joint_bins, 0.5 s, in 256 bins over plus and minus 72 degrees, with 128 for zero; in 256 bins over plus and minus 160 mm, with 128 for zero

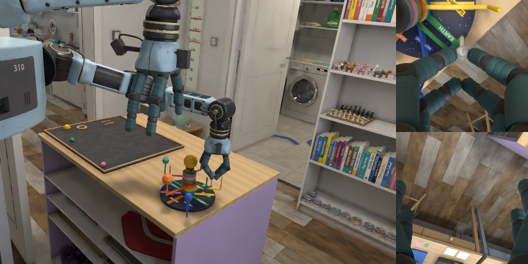R joints 128 4 -124 43 -43 100 121, 563 -93 1218, 0 0 -100, 0 100 0, 112, tips 19 -66 131, 19 66 131, -19 66 131, -19 -66 131. L joints 69 35 -63 55 -112 91 34, 598 319 908, -1 0 -100, 95 32 0, 9, tips 18 13 131, 19 -13 131, -19 -7 129, -19 7 128. Torso joints 724. Base. Camera 782 -605 1400, -25 90 -35, 95 29 9

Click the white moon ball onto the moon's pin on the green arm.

128 128 128 127 128 128 128 255 128 128 128 128 128 128 128 128 128 128 128 128 127 127 127 126 128 126 127 0 128 128 128 128 128 128 128 128 128 128 128 128 128 128 128 128
